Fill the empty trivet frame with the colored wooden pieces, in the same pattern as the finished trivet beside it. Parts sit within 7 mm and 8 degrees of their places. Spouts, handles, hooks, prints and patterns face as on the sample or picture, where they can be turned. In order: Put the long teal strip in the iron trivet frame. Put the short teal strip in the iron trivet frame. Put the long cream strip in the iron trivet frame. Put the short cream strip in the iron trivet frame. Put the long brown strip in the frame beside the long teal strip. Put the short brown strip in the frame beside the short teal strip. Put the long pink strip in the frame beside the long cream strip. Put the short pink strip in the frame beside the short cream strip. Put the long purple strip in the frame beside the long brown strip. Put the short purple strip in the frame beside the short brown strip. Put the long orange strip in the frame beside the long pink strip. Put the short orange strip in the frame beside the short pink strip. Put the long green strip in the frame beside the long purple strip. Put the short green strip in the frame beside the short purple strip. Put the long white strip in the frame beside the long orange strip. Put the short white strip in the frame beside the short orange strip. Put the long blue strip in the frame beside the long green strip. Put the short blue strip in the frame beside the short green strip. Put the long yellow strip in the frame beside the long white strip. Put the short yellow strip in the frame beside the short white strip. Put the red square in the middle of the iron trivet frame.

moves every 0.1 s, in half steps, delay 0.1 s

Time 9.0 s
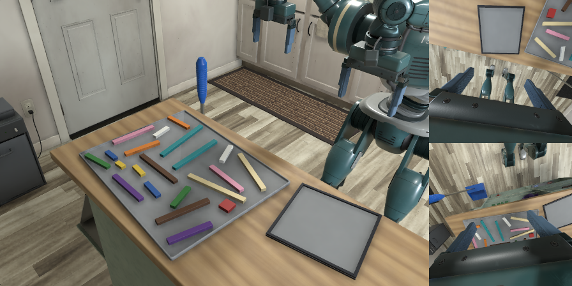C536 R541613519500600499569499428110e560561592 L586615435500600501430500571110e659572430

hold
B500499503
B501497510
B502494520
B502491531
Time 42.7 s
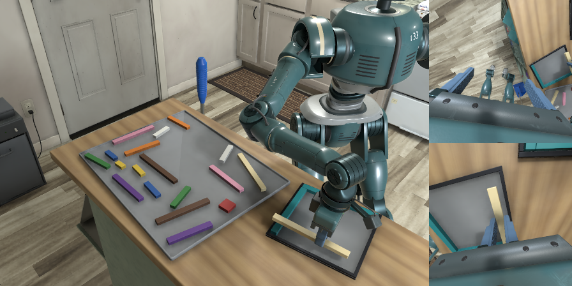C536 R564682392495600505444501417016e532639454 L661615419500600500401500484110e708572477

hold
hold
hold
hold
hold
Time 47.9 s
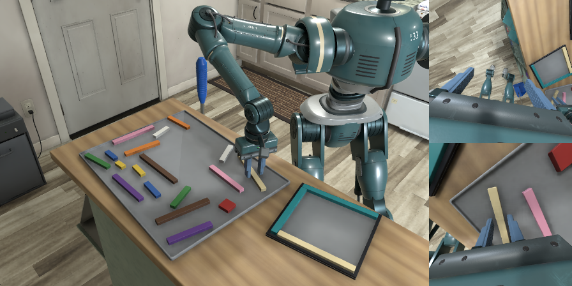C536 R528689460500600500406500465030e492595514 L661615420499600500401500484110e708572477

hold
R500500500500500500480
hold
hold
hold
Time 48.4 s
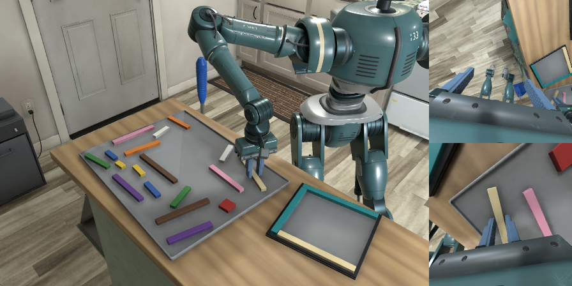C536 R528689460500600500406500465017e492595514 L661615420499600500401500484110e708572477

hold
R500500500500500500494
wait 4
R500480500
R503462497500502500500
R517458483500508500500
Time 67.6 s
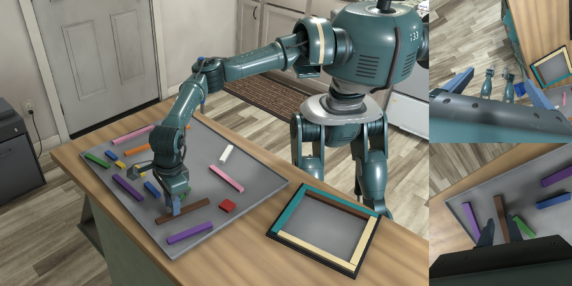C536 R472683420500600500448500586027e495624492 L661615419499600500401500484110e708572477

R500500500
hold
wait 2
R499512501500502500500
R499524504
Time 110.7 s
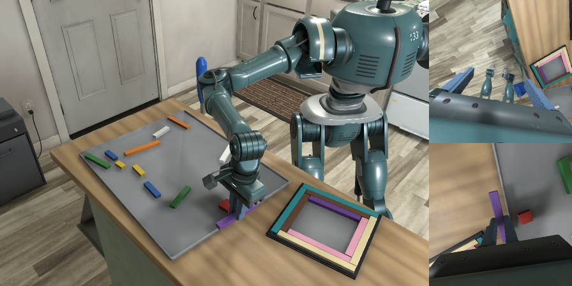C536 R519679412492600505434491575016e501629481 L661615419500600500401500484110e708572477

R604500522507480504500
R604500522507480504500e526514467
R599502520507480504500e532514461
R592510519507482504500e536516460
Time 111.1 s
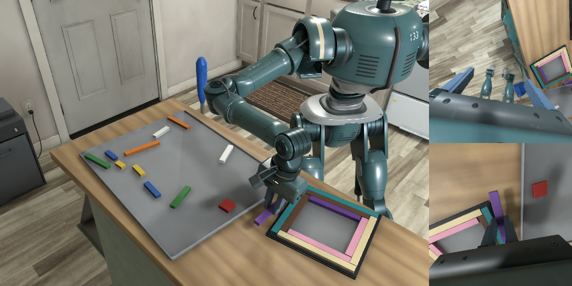C536 R541679417487599509425485564016e507632473 L661615420500600500401500484110e708572477

R584520516506484503500e533508462
R561518511504488501500e526504473
R540512508501494501500e519506483
R517506505501498501500
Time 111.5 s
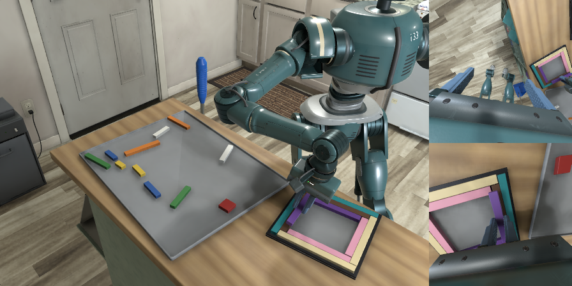C536 R556682420484598511419481555016e513634467 L661615419499600500401500484110e708571477

hold
R500500500
hold
hold
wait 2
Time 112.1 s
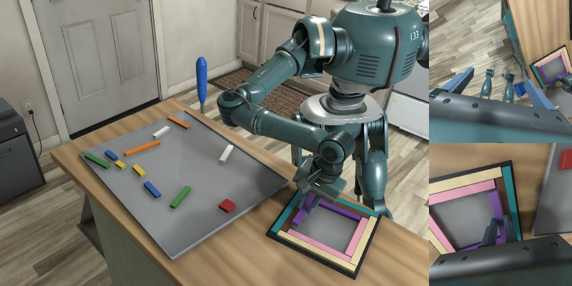C536 R558683420483598511419480555016e513634467 L661615420499600500401500484110e708571477

R500508497
R498518496
R499524499
R500522500
R497514503
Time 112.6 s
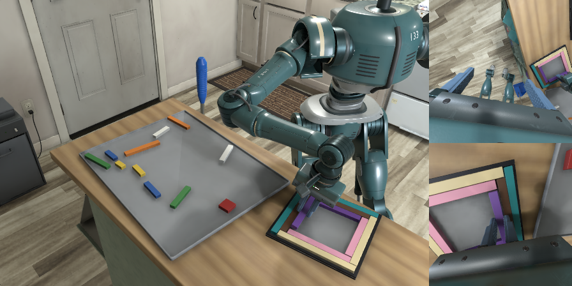C536 R557686420483598511419480555016e514636467 L661615419499600500401500484110e708571477

R493506504
R494502503
R499502501500500500510
R500502500500500500508
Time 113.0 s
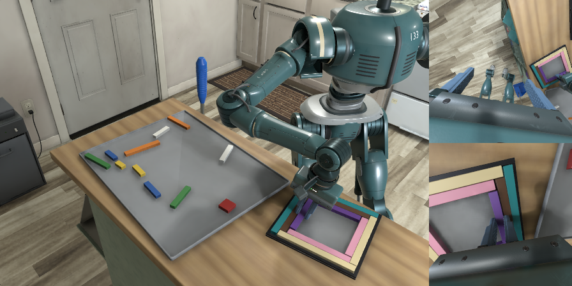C536 R557688420483598511418480554017e513636468 L661615420499600500401500484110e708571477

R500500500
hold
hold
hold
R500488500
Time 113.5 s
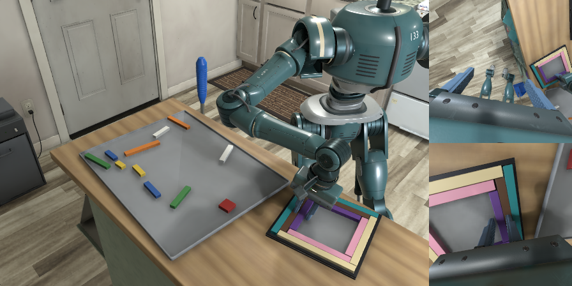C536 R557688420483598511418480554024e513636468 L661615420499600500401500484110e708571477

R496476502500500500506
R479470513500502500500
R455470526499504499500
R432472543497506497500
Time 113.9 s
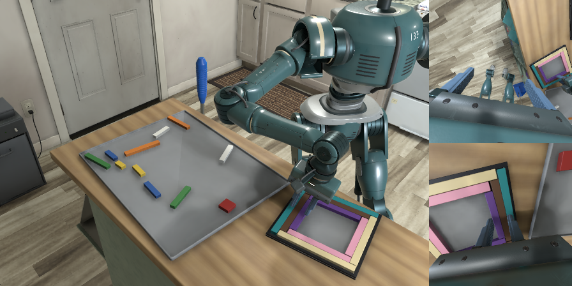C536 R552682423484598511419481556030e509633471 L661615419499600500401500484110e708571477

R413476553497508497500
R408486559497510497500
R408496559497510497500
R407500557497508497500
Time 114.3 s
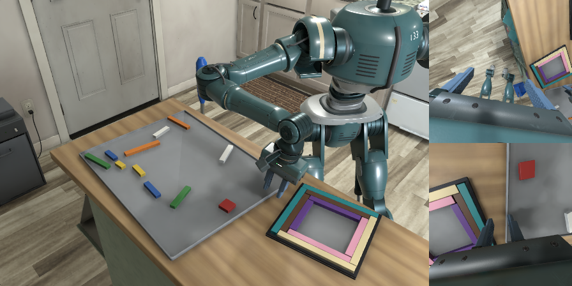C536 R533679435487599509423484562030e495622491 L661615420499600500401500484110e708571477

R407500557497508497500
R407500557497510497500
R408500559497510497500
R408500559497508497500e498438586
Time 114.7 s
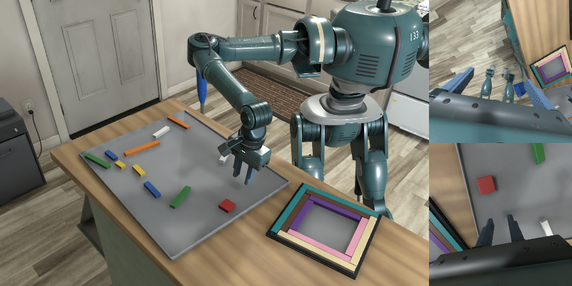C536 R513679447489599507427488567030e490607511 L661615420499600500401500484110e708571477

R408500556497508497500
R406500554497510497500
R407500557497510497500
R407500557497510497500
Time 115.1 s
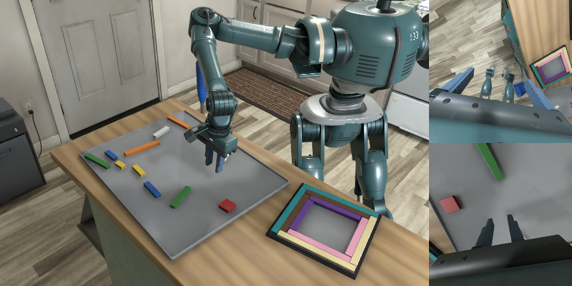C536 R493679460492600505431491572030e492596527 L661615419499600500401500484110e708572477

R407500557497508497500
R408500556497508497500e511488541
R405500556498510496500
R405500556498510496500
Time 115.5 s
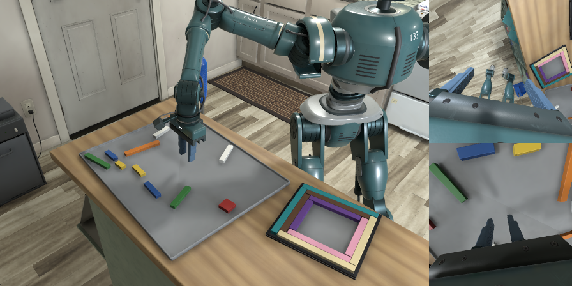C536 R476679471495600504435494576030e494592534 L661615420499600500401499484110e708572477

R407500557497508497500
R408500556497508497500
R408504556497508497500e497520511
R413514553497508497500
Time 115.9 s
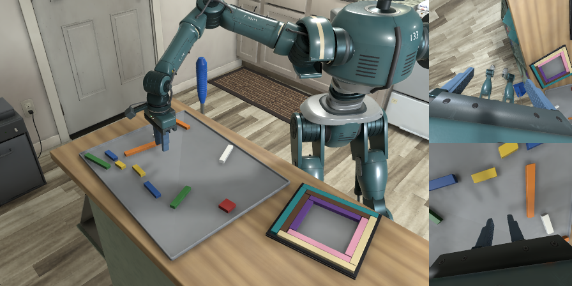C536 R456679483498600502440497580030e495592539 L661615420499600500401499484110e708572477

R426522546499508499500
R444520532499506499500
R464512521
R482506510
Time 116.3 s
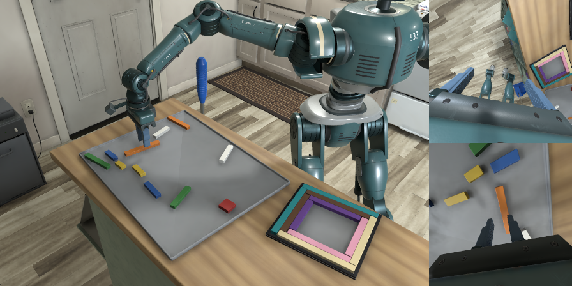C536 R441683493500600500444500583030e494599538 L661615419499600500401500484110e708572477

hold
hold
hold
hold
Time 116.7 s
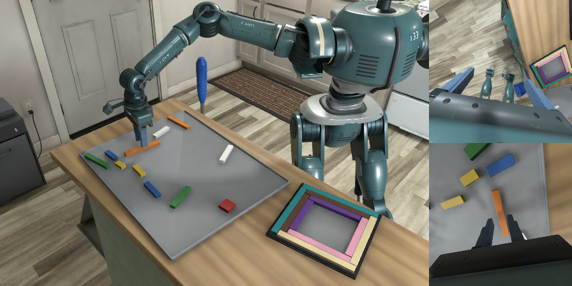C536 R440683493500600500444500583030e493599538 L661615420499600500401500484110e708572477

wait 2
R500512503
R499522504
R499526501
R499522499
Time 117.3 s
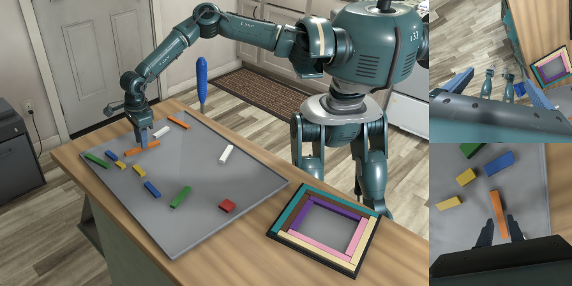C536 R440687494500600500444500583030e493600537 L661615420500600500401500484110e708572477

hold
hold
R501500501
R501500501500500500480
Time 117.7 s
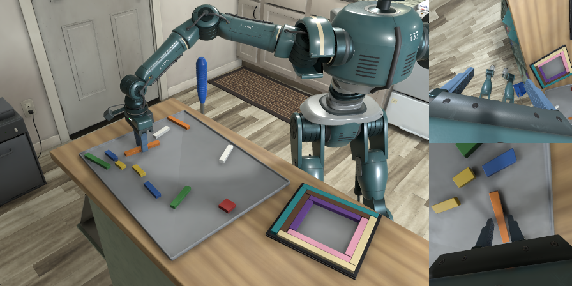C536 R440688493500600500444500583030e493601536 L661615420499600500401500484110e708572477

hold
hold
hold
hold
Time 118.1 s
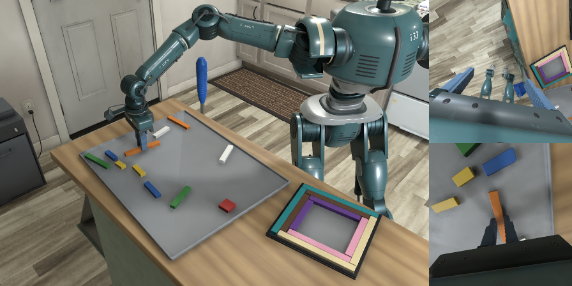C536 R440688493500600500444500583016e493601536 L661615420499600500401500484110e708572477

hold
R500500500500500500494
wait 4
R500484500
R503470497
R518464487500492500500
R540468469499482501500e509484520
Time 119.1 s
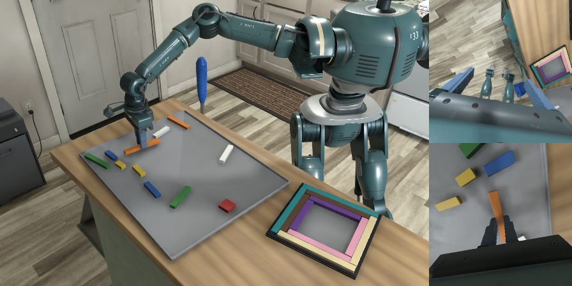C536 R441684493500600500444500583016e494598538 L661615420500600500401500484110e708572477

R563472455499472501500
R579478443497464503500
R585490440497462503500
R586498436496462502500
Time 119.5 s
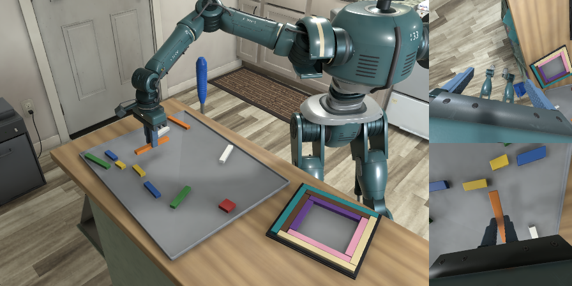C536 R455679482498600498427499568016e495594540 L661615420500600500401500484110e708572477

R585500437496462502500
R585500437497462503500e494506483
R586500439497462503500e491512478
R586500436497462503500e489514471
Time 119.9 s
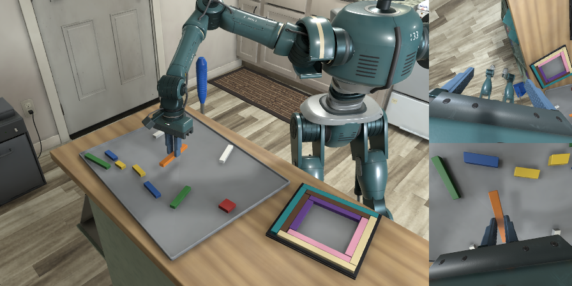C536 R470679471496600496412499548016e495594538 L661615420500600500401500484110e708572477

R585500437499462504500
R583500439499460504500
R585500440499460504500
R585500440499462504500
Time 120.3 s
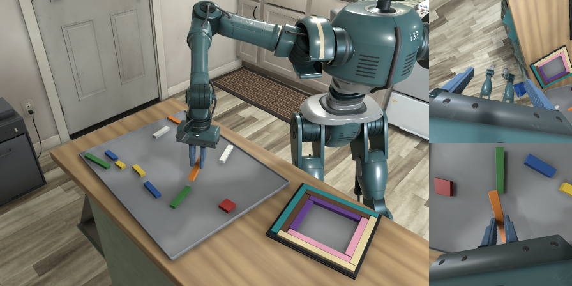C536 R491679455495600493402496517016e492598528 L661615419500600500401500484110e708571477

R585500437499462504500
R585500437499462504500
R585500437497462506500
R585500437497462506500
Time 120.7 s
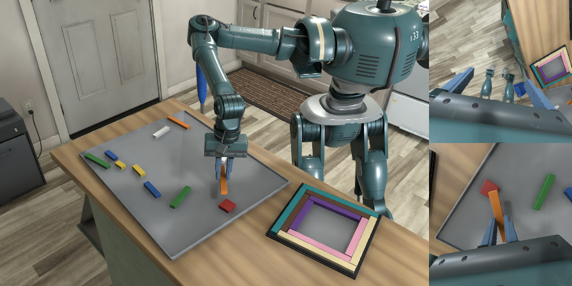C536 R509679442493599491401492489016e490606514 L661615419500600500401500484110e708571477

R585500437497462506500
R583500436500462506500
R585500437500462506500
R585500437499462507500
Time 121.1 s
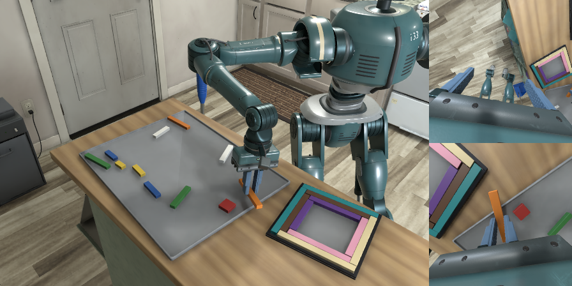C536 R527679428492599488408488462016e493619496 L661615420500600500401500484110e708571477

R585500437499462507500e540544411
R585500437499462507500e549536411
R585498437499462507500
R583502439500464508500
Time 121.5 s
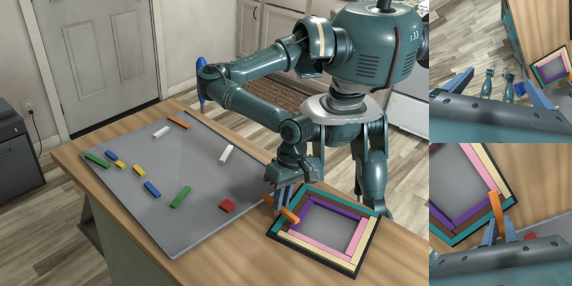C536 R546679414490598485424483438016e503627477 L661615419500600500401500484110e708571477

R577510443500466508500
R568518449499470507500
R550516462499478504500
R533512477500484503500
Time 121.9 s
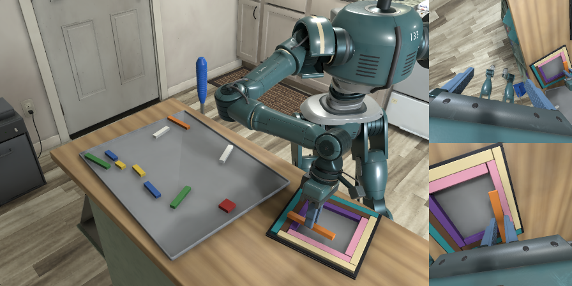C536 R561681403488598483442480421016e515632464 L661615419500600500401500484110e708571477

R515506490
hold
hold
hold
hold
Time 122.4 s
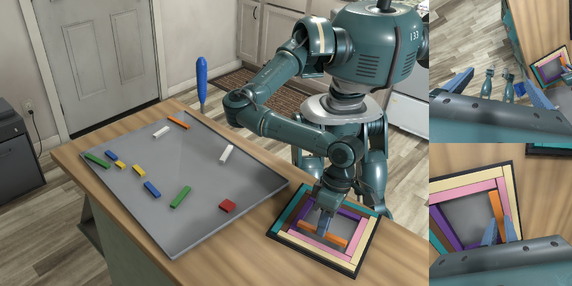C536 R564682401488598483446479419016e517633463 L661615420499600500401500484110e708571477

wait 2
R500508497
R501518496499500501500
R503524497
R501522499
R497514497
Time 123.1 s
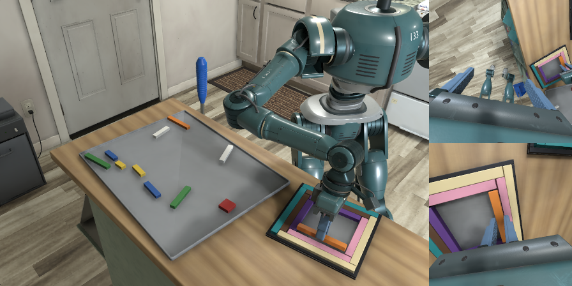C536 R564686400488598482446478419016e517634463 L661615419499600500401500484110e708571477

R497508494
R497504494
R499502499500500500510
R499500499500500500508
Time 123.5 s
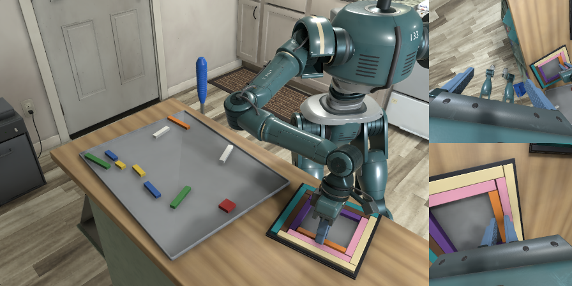C536 R564688399488598483446479419016e518634463 L661615420499600500401500484110e708571477

hold
hold
hold
hold
R500482500
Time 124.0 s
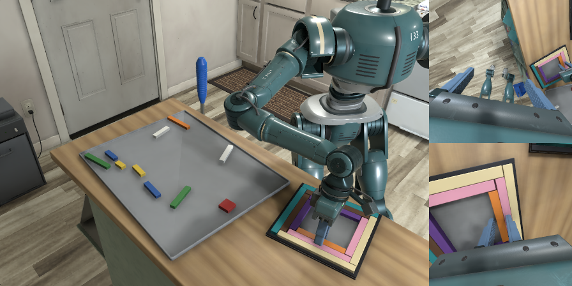C536 R564688399488598483446479419024e518634463 L661615420499600500401500484110e708571477

R500464500
R499456501
R499462501
R499476499
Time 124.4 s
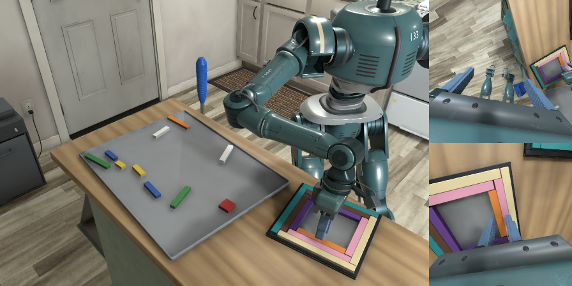C536 R564681399488598482446479419024e517632462 L661615420499600500401500484110e708571477

hold
hold
hold
B499502497
B497508488
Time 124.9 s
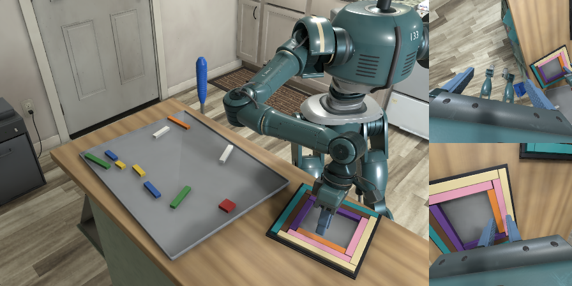C536 R564679399488598483446479419024e517631462 L661615420500600500401500484110e708571477

B495517476
B494525466
B493529461
B492529461
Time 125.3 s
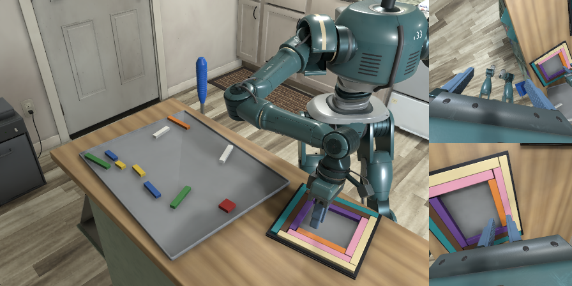C536 R560679407487598483440479423024e519631476 L659615420500600500400500492110e711571473

B492525465
B494519474
R500500500 B497510486
hold
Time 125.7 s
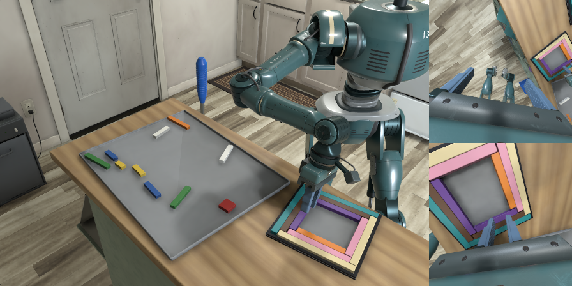C536 R558679418485598485433479429024e523631488 L658615422500600500400500501110e713571470

hold
hold
hold
hold
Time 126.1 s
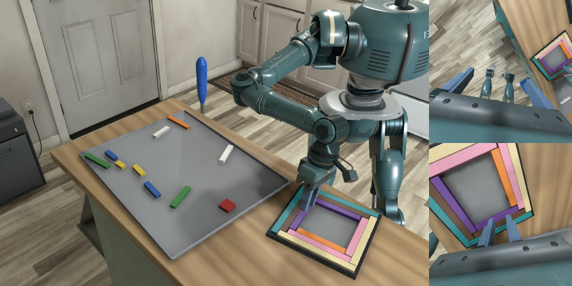C536 R558679418485598485433479429024e522631488 L657615421500600500400500501110e713571470

hold
R485500519501500499506
R467502540
R448502563501500499500
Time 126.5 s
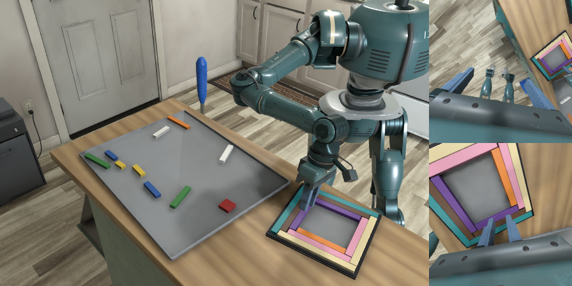C536 R556679420486598485433479429029e519631492 L657615421500600501400500501110e713571470

R437502578503500497500
R433500582506500497500
R431500584506498497500
R434500584
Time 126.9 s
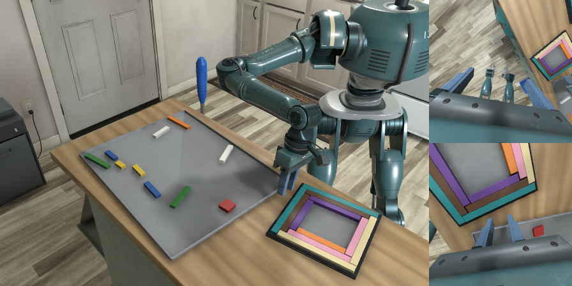C536 R543679437487598487433482428030e509625511 L657615421500600501400500501110e713571470

R433500585503500497500
R433500582504500496500
R433500582506500497500
R433500582506500497500
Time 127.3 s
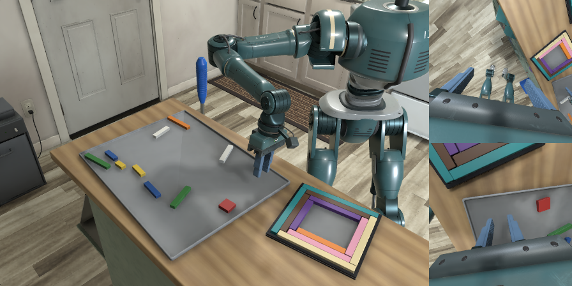C536 R528679455490599489433485428030e504614532 L657615421500600501400500501110e713571470

R433500582504500496500
R433500582504500496500
R433500582e519450579
R433500582504500498500e522460576
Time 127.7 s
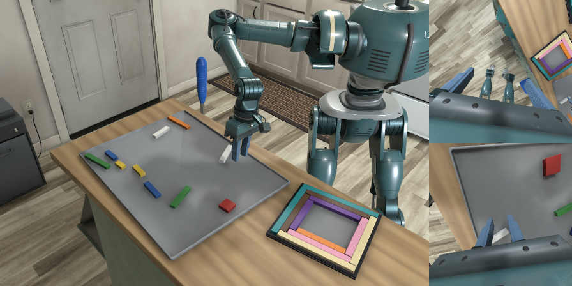C536 R514679473492599492432489427030e507602551 L657615421500600501400500501110e713571470

R433500582506500497500
R433500582504498496500
R431502584503498497500
R433500582504500498500
